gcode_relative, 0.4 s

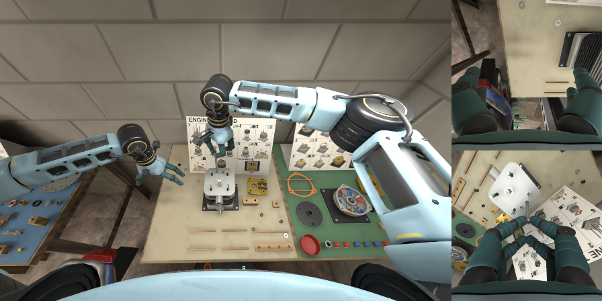R 456 22 1107, 1 1 -100, 70 71 1, 3, tips 18 -7 131, 19 12 131, -19 5 130, -19 -7 130. L 398 246 1004, -1 0 -100, 0 -100 0, 112, tips 19 77 124, 19 -77 124, -19 -77 124, -19 77 125. Base. Head 0 52. Camera 130 2 1523, 62 0 -79, 0 -100 0

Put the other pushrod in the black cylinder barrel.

T1 G91 G1 X-0.3 Y-0.6 Z-47.4 A0.0 B0.0 C0.0 S0.0
